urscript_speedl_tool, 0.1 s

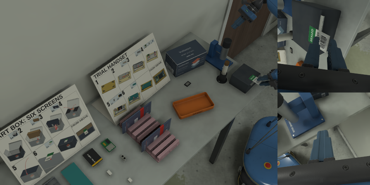R 556 1233 1438, -64 72 -26, -39 -1 92, 0. L 651 1301 1083, -48 73 48, 52 68 -52, 20. Base. Camera 1390, 0 79 61, 100 0 0

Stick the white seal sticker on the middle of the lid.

speedl(in_tool([0.000, 0.000, 0.000, 0.00, 0.00, 0.00]), a=5) # right
rq_move(249) # right
speedl(in_tool([0.000, -0.027, 0.000, 0.00, 0.00, 0.00]), a=5) # left
rq_move(200) # left
set_base([0.000, 0.000, 0.00])
